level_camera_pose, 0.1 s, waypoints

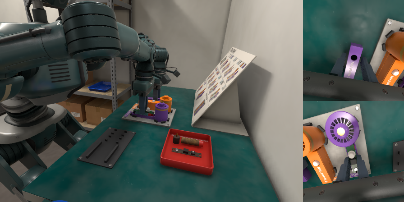R -20 275 592, -1 100 0, -28 0 -96, 17. L 36 294 748, 0 100 0, -27 0 -96, 37. Base. Camera 1114, 1 37 93, 100 -4 0
R495569398499600500472500404017 L509573437500600500473500404037 B500500500

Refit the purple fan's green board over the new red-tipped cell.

R495569398500600499473499404030 L509573437499600499473498404015
